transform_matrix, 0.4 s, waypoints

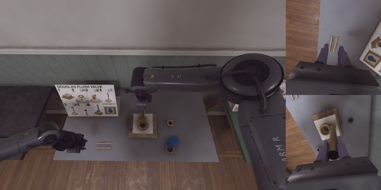R 489 0 330, 0 -1 -100, 99 -11 0, 29. L 288 363 188, 0 0 -100, 100 0 0, 32. Base. Head 0 62. Camera 224 0 961, 47 0 -88, 0 -100 0
right matrix: 0.114 0.993 0.001 0.489 0.993 -0.114 -0.006 0.000 -0.006 0.002 -1.000 0.330; gripper: 0.029
left matrix: 0.003 1.000 -0.001 0.288 1.000 -0.003 0.002 0.363 0.002 -0.001 -1.000 0.188; gripper: 0.032
base: 0.000 0.000 0.000
head: -0.001 1.083

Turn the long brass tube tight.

right matrix: 0.883 0.470 -0.002 0.489 0.470 -0.883 0.004 0.000 0.001 -0.005 -1.000 0.329; gripper: 0.000
left matrix: 0.003 1.000 -0.002 0.288 1.000 -0.003 0.003 0.363 0.003 -0.002 -1.000 0.188
